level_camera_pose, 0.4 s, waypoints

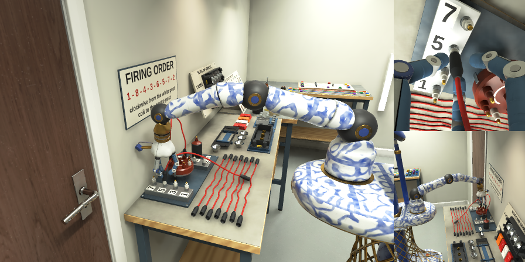R -144 529 893, -4 99 9, 43 -7 90, 30, tips 0 -23 147, 20 12 146, -20 12 146. Base. Camera 623, -1 37 93, 100 3 0
R464632473496599509543493590030t500500500i500500500m500500500 B500500500

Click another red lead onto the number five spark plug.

R464632473496599510543493590026t500505500i496498500m504498500
